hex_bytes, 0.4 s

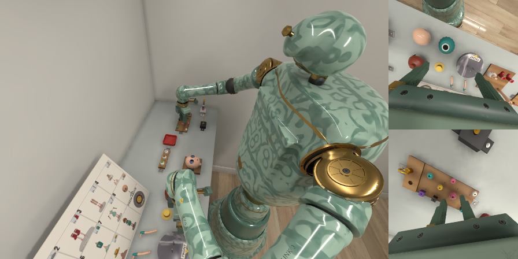R -36 773 883, 0 100 0, 53 0 -85, 31. L -10 670 252, 1 100 0, -1 0 -100, 110. Base. Camera 1675, 4 70 72, 100 -5 0

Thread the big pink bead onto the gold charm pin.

8067F58FF800800800B72800800800800800800000800800800
